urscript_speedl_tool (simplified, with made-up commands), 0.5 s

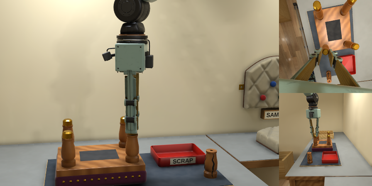R -21 280 1035, 0 100 0, 11 0 99, 29. Base. Camera 1268, 0 18 98, 100 -1 0

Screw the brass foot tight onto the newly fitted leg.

speedl(in_tool([0.000, 0.000, 0.000, 0.00, 0.00, -1.08]), a=5)
rq_move(193)
set_base([0.000, 0.000, 0.000])
